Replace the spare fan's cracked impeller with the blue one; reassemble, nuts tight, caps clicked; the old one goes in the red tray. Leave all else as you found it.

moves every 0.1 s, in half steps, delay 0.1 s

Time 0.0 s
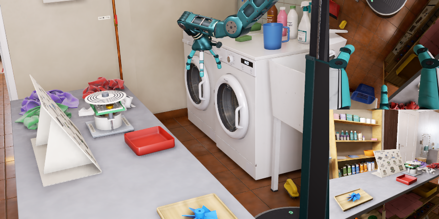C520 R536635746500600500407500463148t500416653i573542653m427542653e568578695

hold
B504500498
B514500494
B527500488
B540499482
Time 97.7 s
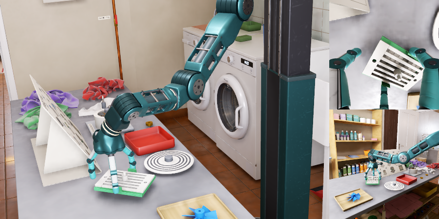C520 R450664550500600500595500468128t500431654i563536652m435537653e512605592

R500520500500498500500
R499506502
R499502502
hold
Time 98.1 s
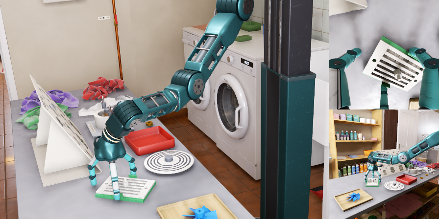C520 R450666550500600500595500469128t500431654i563536652m435537653e512604592

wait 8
R499500502t500498500i491495502m509495502
Rt500493500i499499502m502499502
R500496500t500489499i506503501m496502501
R500486500t500490498i507504500m495503500
R500470500i506504499m495503499
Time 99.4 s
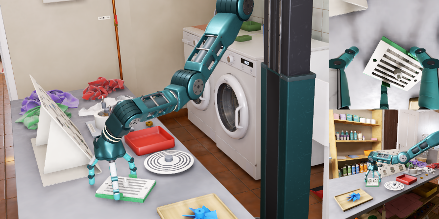C520 R449665550500600500595500469140t500422653i568539653m432539653e512605592

R499442504i503501499m497501499
R499420513500502500500t500499500
R495414536500504500500
R492420557500506500500t500506500i497498500m502499500
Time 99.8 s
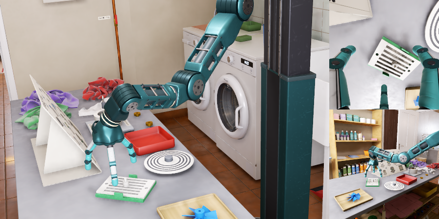C520 R449650554499600500595501468146t500419652i570541652m430541652e511606594

R490430569501506498500i495497500m507496500
R486444573501506498500t500505500m509495500
R486466583501508498500t500502500i496497500m504498500
R486484592501508498500t500502500i496497500m503498500
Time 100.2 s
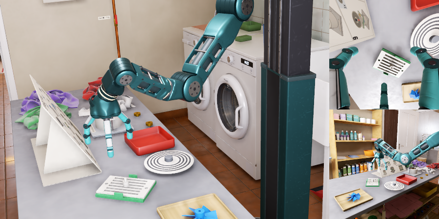C520 R447637570500600500593500463132t500425652i565538652m437536653e509609601

R485490599501508498500
R484490603500510500500t500502500
R483492605500510500500t500500501i498499500m502499500
R483492605501510498500t500504501i493496501m507496501
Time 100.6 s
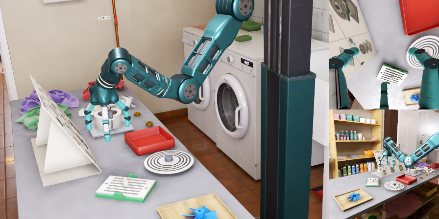C520 R443635592500600500590500457127t500427653i562536652m439535653e507614612

R483492605501510498500t500499500i499499500m501500500
R484492603500510500500t500504500i495497501m505497501
R484490603502510501500t500500499i503502499m497502499
R484490603503508500500i503502500
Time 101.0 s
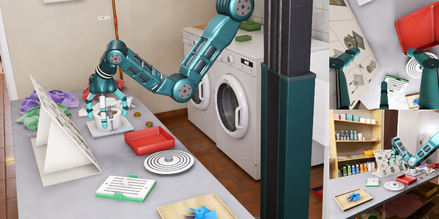C520 R440633615500600500587500450119t500430653i558533653m443533653e505616623

R486492604501508498500
R484492603500510500500
R483490605500510500500
R483490605500510500500
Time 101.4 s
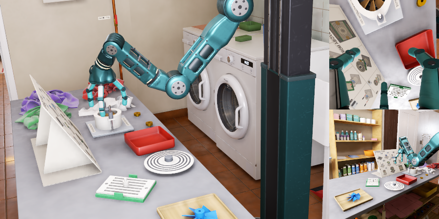C520 R437631638501600500583499444125t500429652i562536653m439535652e502615634

R484490603502510501500
R484490603502510501500
R484492603500510500500
R484494600502508501500
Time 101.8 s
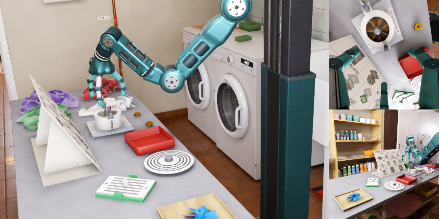C520 R433629661501600499578499438125t500429652i562536653m439535652e498612646

R488508583502506501500
R491522562502506501500
R495528536
R499526513
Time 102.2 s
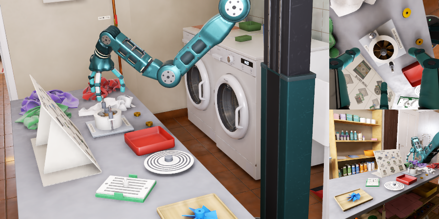C520 R431633675500600500576500435125t500429652i562536653m439535652e499612652

R500518503
R498510499500500500500
R500506500
R500504500
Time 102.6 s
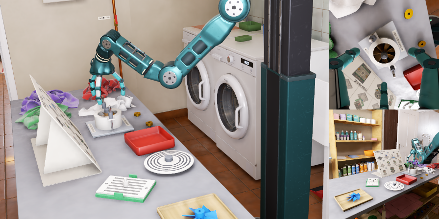C520 R431636675500600500576500435125t500429652i562536653m439535652e499612653

R501504498
hold
hold
hold
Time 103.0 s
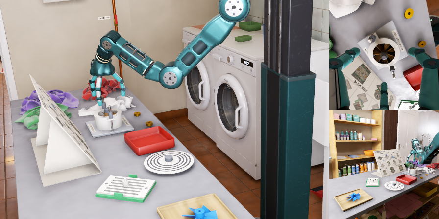C520 R431636675500600500576500435125t500429652i562536653m439535652e500613652

hold
R500510500
R500526500
R500550500
R498566499
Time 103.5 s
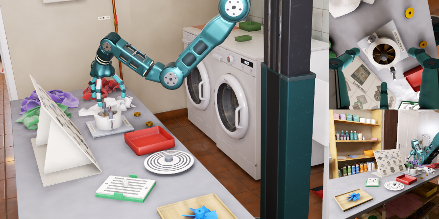C520 R431640675500600500576500435125t500429652i562536653m439535652e502615652

R500570500
R500562500t500505500i498499500m503498500
R500544500t500510500i493496500m508495500
R500524500t500513500i490494500m511493500
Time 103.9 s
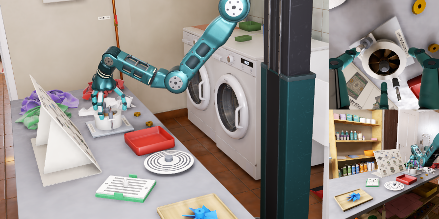C520 R431655675501600500576499435122t500431652i561535653m441534652e506618651

Ri490494500m505497500
Rt500498501i496498500
Ri496498501m506497501
R500500500t500503501i489494500m514492500
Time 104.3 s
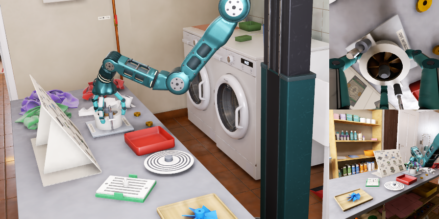C520 R431656675500600500576500435109t500436653i554531653m447530652e506618651

Rt500512500i481489499m521488499
Rt500513500i480488499m521488498
R500500500
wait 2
R500484500
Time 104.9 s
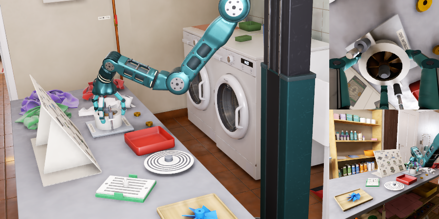C520 R431657675500600500576500435105t500438653i553531653m449529652e506618651

R500466500
R500436500
R500410500
R500394500
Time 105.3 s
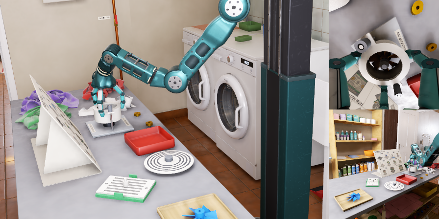C520 R431644675500600500576500435105t500438653i553531653m449529652e502615652

R500392500
R501396496
R505408486
R510440458
